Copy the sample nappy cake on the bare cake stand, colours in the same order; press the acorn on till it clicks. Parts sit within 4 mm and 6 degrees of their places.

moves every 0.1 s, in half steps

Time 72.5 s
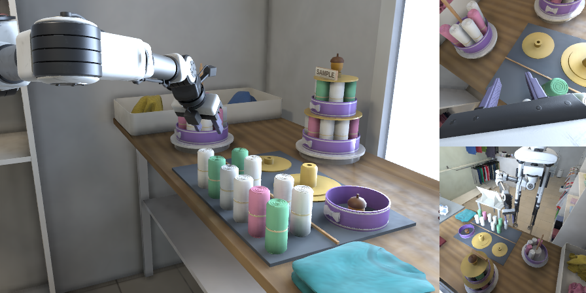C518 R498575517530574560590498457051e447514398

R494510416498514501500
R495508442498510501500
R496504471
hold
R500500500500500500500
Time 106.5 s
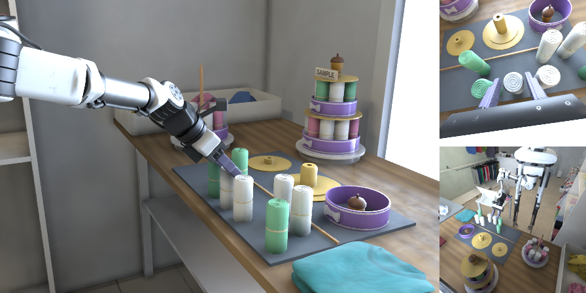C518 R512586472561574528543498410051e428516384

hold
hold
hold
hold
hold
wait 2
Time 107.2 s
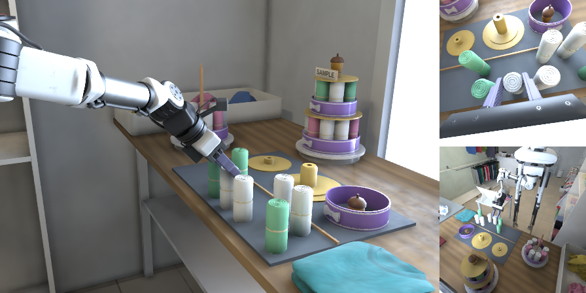C518 R512586472561574528543498410040e428516384

R500482500
R500458500
R500426497
R500406500
R498392511500498500500e482450506
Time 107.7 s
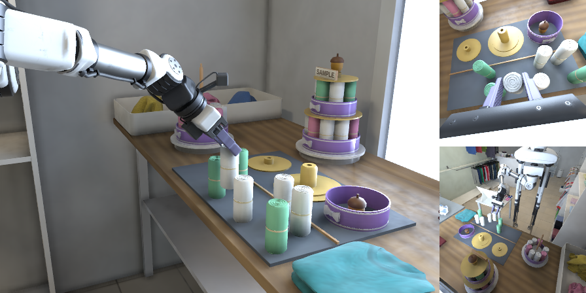C518 R512570472561574528543498410040e425506385

R494394526500496500500e489458508
R487410554500490500500e513486511
R478432580500484500500e536502519
R472456601500480500500e554504528
R470476610500478500500e562494539
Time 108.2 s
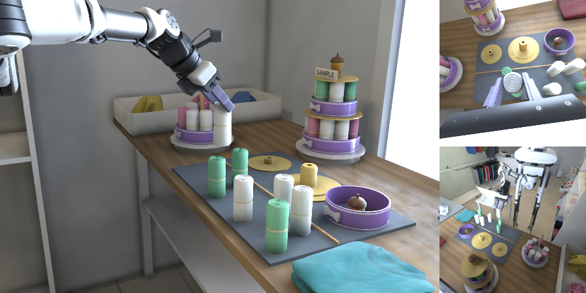C518 R506552490557574535553498415040e429502389

R468488614500478500500e566488548
R468492614502478499500e566488554
R468494614502478499500
R467494612500478500500
R467494612500478500500e575526567
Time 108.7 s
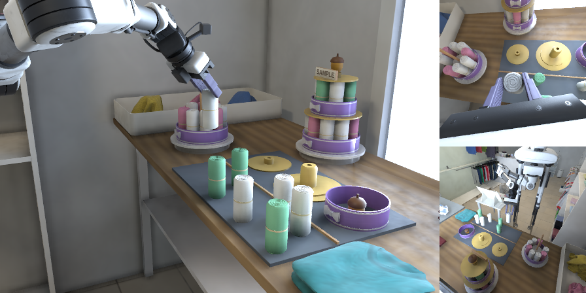C518 R498550519550574545569498427040e447499403

R467494615500478500500e576534571
R468496614501478502500e566520578
R467494612500478500500
R467494612502478499500
R465492613502478499500
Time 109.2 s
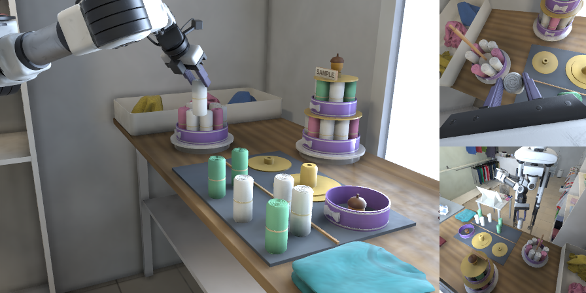C518 R490549549540574554581498442040e463503424

R467494612503478500500
R467494612500478500500
R467496612500478500500
R465494613500478500500
R466496610502478499500
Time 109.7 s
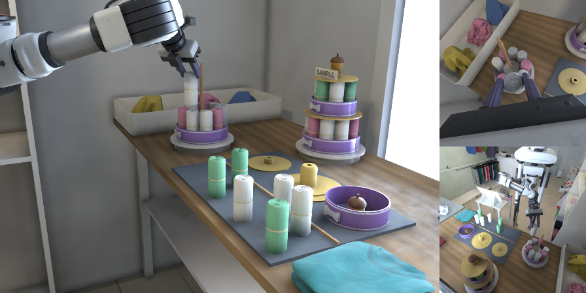C518 R481547578528574560591499459040e471504449

R466496610502478499500
R467500609501478502500
R469506601501480502500
R478520570500486500500
R488528535502492499500
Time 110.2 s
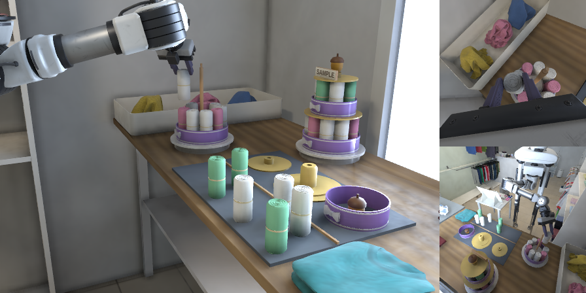C518 R474549601518575564597499474040e473508472

R498522511
hold
hold
hold
R499510498e500498500
R499520498
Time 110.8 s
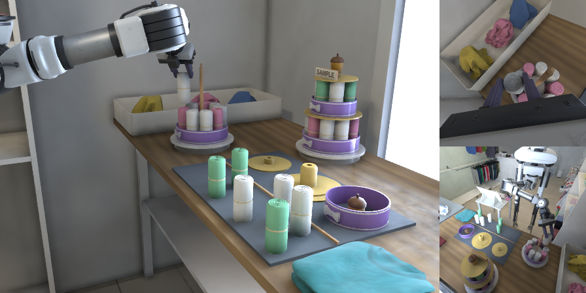C518 R473552602518574565597499475040e474510473

R499528498
R500534500
R500548500
R500560500
R500568500
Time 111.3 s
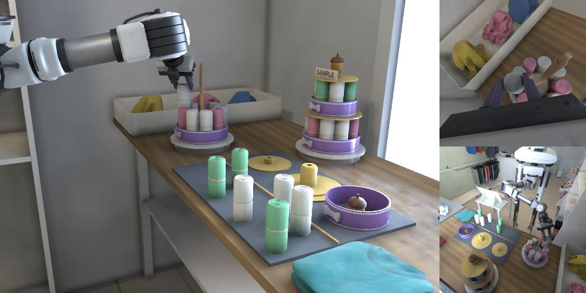C518 R474562602518574565597499475040e474514473

R500568500
R500560500
R500550500
R500538500
R500526500500500500510
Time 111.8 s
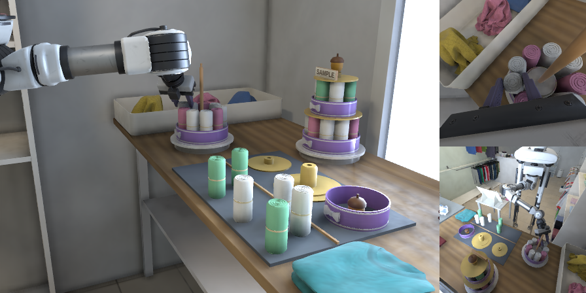C518 R474576602518574565597499475040e475522474

R499514498500500500507
hold
hold
hold
hold
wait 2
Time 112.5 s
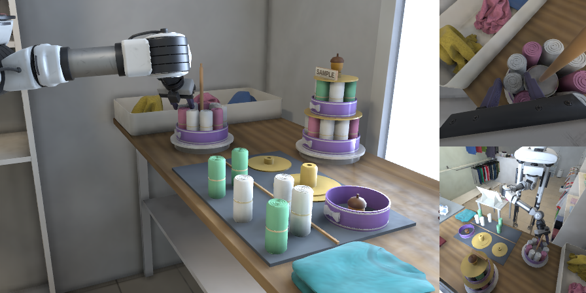C518 R474579602518574565597499475047e475523474

R500482500
R499462496500502500509e498472494
R491446474500506500500e498458477
R490446451500512500500
R513466429500518500500
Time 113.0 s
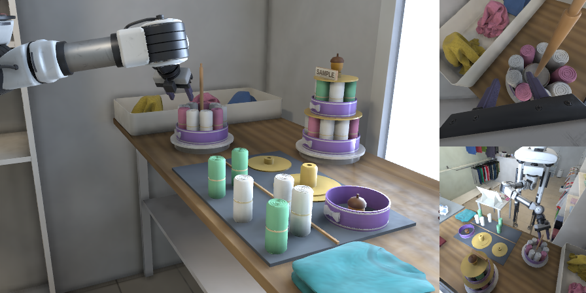C518 R472568595522574564595499469056e475516470

R546496416500522500500
R569512411500524500500
R579514414500524500500
R582512419500524500500e493500431
R581512420498522501500e491498435
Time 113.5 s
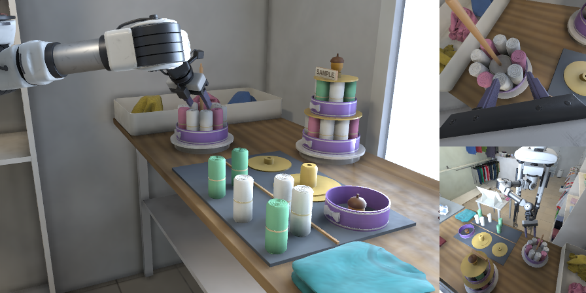C518 R491571573534574558587499450056e474516451

R581512420498522501500e489500439
R582512419500522500500e487504440
R583512421500524500500
R583510421500524500500
R582512419500524500500
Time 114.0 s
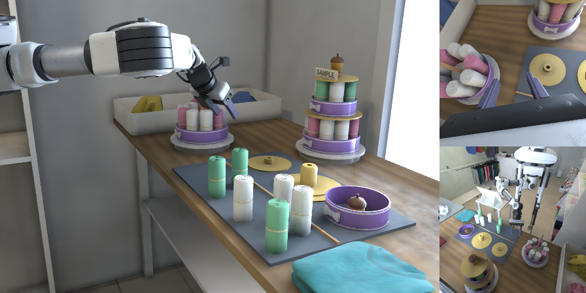C518 R509573555544574551576500435056e471517436

R582512419499522498500
R582512419499522498500e486500463
R582512419500522500500
R582512419500524500500
R582512419500524500500
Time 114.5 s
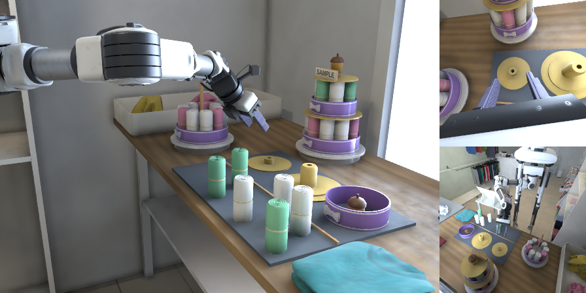C518 R531576534553574541562499421056e468519426

R581512420500522500500
R581514417500522500500
R580516419497522500500e496504491
R580518419497524500500
R577522423499522498500
